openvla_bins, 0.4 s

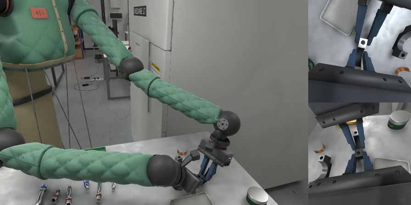R 150 272 683, 62 39 68, 59 35 -73, 20. L 187 265 709, -30 93 21, -58 -35 73, 20. Camera 1412, 3 -91 -42

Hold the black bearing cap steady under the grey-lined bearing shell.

128 128 128 128 128 128 27 128 128 129 128 128 128 83
